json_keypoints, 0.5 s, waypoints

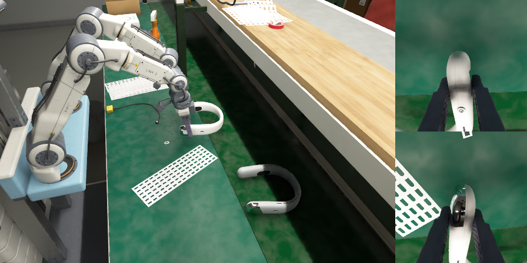R 764 -100 60, 19 3 -98, 18 98 7, 27. L 780 47 60, 21 -5 -98, -1 100 -6, 27. Camera 576 -911 766, 20 73 -65, 96 -26 0
{"right": {"points": [741.9, -104.1, 177.8, 760.1, -123.5, 58.4, 768.6, -77.3, 61.5]}, "left": {"points": [754.1, 52.9, 177.4, 779.5, 69.9, 59.0, 779.9, 23.1, 61.7]}}

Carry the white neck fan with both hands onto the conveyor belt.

{"right": {"points": [863.8, -90.1, 170.1, 885.7, -94.1, 51.8, 888.0, -74.3, 53.2]}, "left": {"points": [865.0, 68.2, 170.8, 891.1, 72.5, 53.3, 892.6, 52.6, 54.6]}}
